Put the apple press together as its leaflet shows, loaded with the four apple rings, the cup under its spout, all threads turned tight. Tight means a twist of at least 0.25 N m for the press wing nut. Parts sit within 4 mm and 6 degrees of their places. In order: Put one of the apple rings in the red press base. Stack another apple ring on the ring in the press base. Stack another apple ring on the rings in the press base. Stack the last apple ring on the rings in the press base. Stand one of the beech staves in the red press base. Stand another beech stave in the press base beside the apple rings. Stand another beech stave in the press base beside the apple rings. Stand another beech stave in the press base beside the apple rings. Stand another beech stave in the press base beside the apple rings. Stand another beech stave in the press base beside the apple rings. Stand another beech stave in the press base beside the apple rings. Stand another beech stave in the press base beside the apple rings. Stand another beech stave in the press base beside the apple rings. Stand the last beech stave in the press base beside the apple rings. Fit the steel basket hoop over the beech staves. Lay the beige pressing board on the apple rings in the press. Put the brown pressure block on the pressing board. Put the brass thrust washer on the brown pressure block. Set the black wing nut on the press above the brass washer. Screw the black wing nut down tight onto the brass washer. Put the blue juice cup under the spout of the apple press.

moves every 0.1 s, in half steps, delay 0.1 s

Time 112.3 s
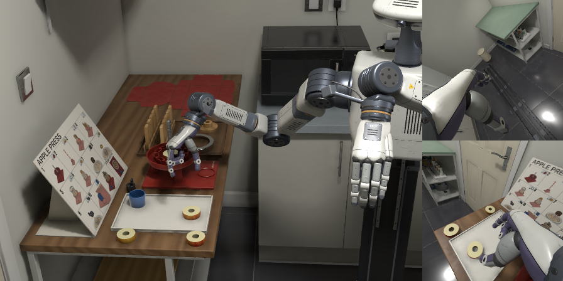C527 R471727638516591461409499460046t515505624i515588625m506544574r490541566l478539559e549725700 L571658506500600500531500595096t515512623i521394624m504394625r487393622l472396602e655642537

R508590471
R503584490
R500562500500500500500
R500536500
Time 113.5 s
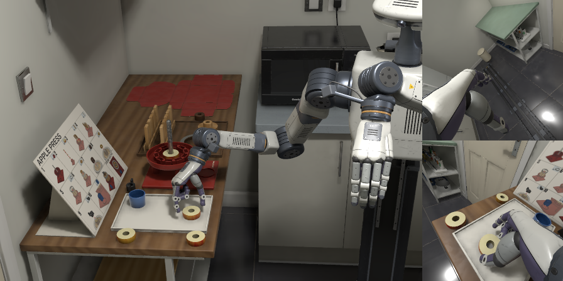C527 R473753632517591461409500460046t515505624i515588625m506544574r490541566l478539559e558731695 L571658506500600500531500595096t515512623i521394624m504394625r487393622l472396602e655642537

R500528500
hold
R500506500
hold
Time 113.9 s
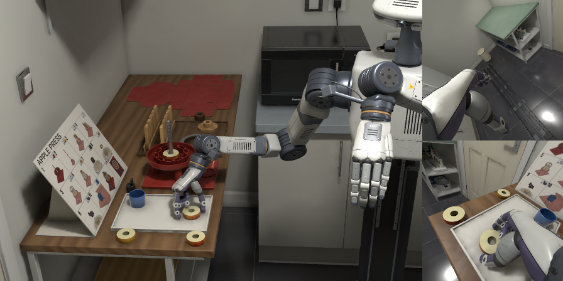C527 R473757632517591461409499460046t515505624i515588625m506544574r490541566l478539559e559732695 L571658506500600500531500595096t515512623i521394624m504394625r487393622l472396602e655642537

Rt500505500i500495500
hold
Ri500495500
Rt500504500i500495500
Rt500504500i500495500
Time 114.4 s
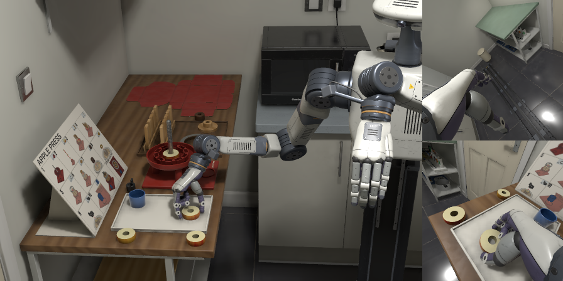C527 R473757632517591461409499460038t515510624i515582625m506544574r490541566l478539559e559732694 L571658506500600500531500595096t515512623i521394624m504394625r487393622l472396602e655642537

Ri500495500
Rt500501500i500498500
Rt501506500i501493500m500500499r500500499l501500499
Rt501512499i502488499m500500497r500500497l501500497
Rt501514498i502486498
Rt501516498i501485498m500500497r500500497
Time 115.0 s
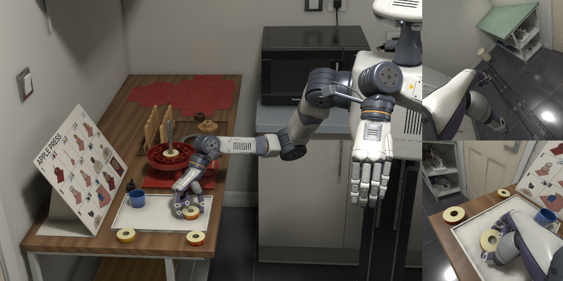C527 R473757632517591461409499460034t515512624i516579626m506544572r490541563l479539557e559732694 L571658506500600500531500595096t515512623i521394624m504394625r487393622l472396602e655642537

Rm500500497r500500497l501501498
Ri501485498m500500497l501501498
Rm500500497r500500497l500501498
hold
R500496500m500500497r500501497l500500498
